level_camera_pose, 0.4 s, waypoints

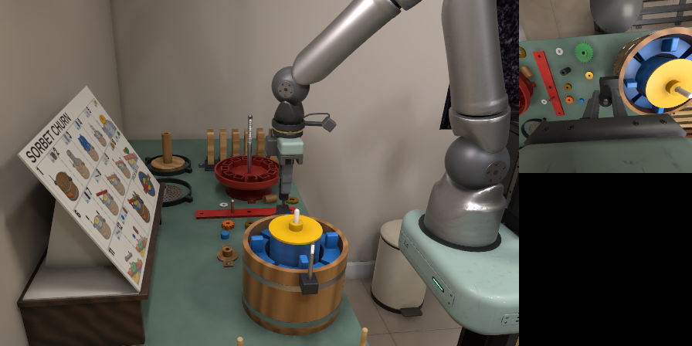R 69 426 875, 0 100 0, 14 0 -99, 21. Base. Camera 632, 1 41 91, 100 -3 0
R517607469500600500514500401021 B500500500

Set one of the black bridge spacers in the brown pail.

R517613469499600500514500401000 B500501500
